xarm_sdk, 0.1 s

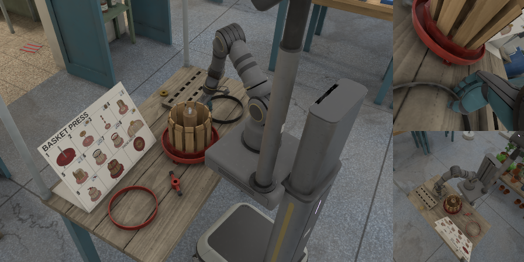R 415 -97 17, -9 -26 -96, 29 92 -27, 20, tips 13 23 105, 17 56 105, 4 56 105. Base. Camera -390 820 1108, 49 -52 -70, -73 -69 0
arm.set_servo_cartesian([414.8, -97.1, 17.1, -164.1, -0.1, 162.3])
arm.set_gripper_position(211)
arm.move_thumb(13.1, 23.3, 104.9)
arm.move_index(17.5, 55.6, 105.3)
arm.move_middle(3.8, 56.2, 105.4)
base.move(0.0, 0.0, 0.0)

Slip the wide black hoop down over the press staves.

arm.set_servo_cartesian([415.5, -97.5, 14.6, -164.1, -0.1, 162.3])
arm.set_gripper_position(170)
arm.move_thumb(13.1, 26.3, 104.9)
arm.move_index(17.5, 52.6, 105.3)
arm.move_middle(3.8, 53.2, 105.4)
base.move(-0.1, -0.1, 0.0)
